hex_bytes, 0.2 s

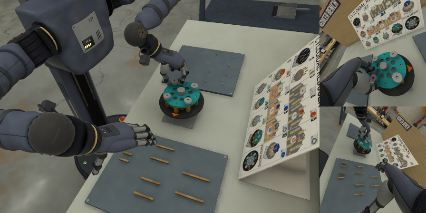R -140 515 330, 0 100 0, 78 0 63, 96, tips 15 -26 115, 21 119 115, 4 121 117, -12 121 113, -28 117 92. L -4 594 670, 0 100 0, -100 0 -8, 22, tips 14 -28 125, 24 -64 125, 6 -65 125, -10 -40 66, -21 -39 59. Base. Camera 707, -7 73 68, 100 9 0

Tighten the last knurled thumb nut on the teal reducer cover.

8008008008008008000008008008008008008008008008008008008008008008008008017FC7FB7F566AF047FD81C801800800800800800800800800800800800800800800800
